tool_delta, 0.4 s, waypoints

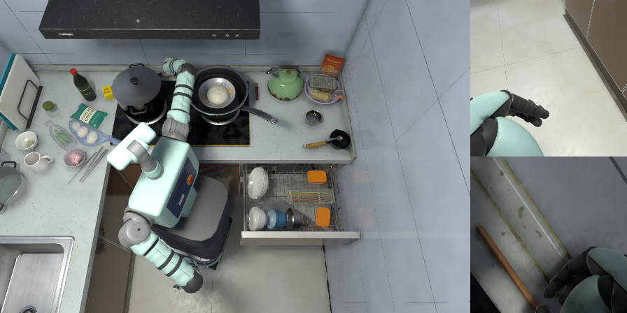R -360 1559 1287, 9 99 -5, -11 5 99, 3, tips 14 27 90, 15 49 91, 5 36 61. L -321 1812 130, -55 78 29, -14 -43 89, 81, tips 13 10 103, 18 -89 104, 3 -89 105. Base. Camera 2390, 0 91 42, 100 0 0

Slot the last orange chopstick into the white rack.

R500505503497502508499t500501500i500501500 L500500500 B500500500
